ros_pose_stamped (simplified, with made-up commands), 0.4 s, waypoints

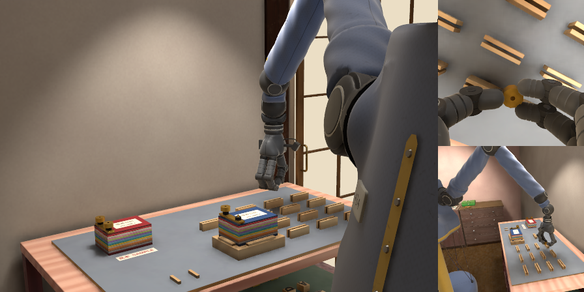R 92 -1014 89, 0 0 -100, 59 80 0, 13, tips 0 -19 158, 15 17 160, -15 16 160. Base. Camera 381 585 552, -7 -98 -20, -100 8 -2
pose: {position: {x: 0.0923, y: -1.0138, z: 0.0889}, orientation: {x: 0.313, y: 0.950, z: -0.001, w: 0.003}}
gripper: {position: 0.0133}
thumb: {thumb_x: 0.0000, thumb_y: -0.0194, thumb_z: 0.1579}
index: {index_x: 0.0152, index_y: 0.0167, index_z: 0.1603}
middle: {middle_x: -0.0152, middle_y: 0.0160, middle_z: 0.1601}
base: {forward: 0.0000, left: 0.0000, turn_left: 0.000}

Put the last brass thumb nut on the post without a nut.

pose: {position: {x: 0.1683, y: -0.8671, z: 0.1203}, orientation: {x: 0.172, y: 0.985, z: 0.001, w: 0.003}}
gripper: {position: 0.0000}
thumb: {thumb_x: 0.0000, thumb_y: -0.0145, thumb_z: 0.1559}
index: {index_x: 0.0152, index_y: 0.0114, index_z: 0.1575}
middle: {middle_x: -0.0152, middle_y: 0.0112, middle_z: 0.1570}
